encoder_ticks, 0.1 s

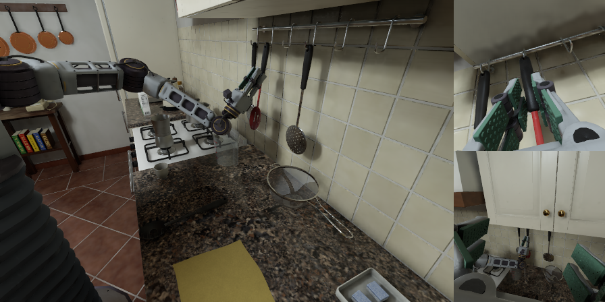R joints 83 15 -26 124 -111 74 51, 371 80 735, 39 92 -7, 86 -39 -31, 112. L joints 77 78 -104 80 -59 -86 -40, 611 725 397, 46 48 75, 70 -71 2, 18. Torso joints 470. Camera 801 -89 535, -32 81 -48, 94 35 -3
2996,2221,1750,3455,782,2895,2624,112,2927,2934,867,2958,1381,1065,1589,18,470

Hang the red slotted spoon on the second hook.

2997,2220,1749,3455,781,2895,2624,112,2920,2915,866,2925,1379,1050,1605,0,470
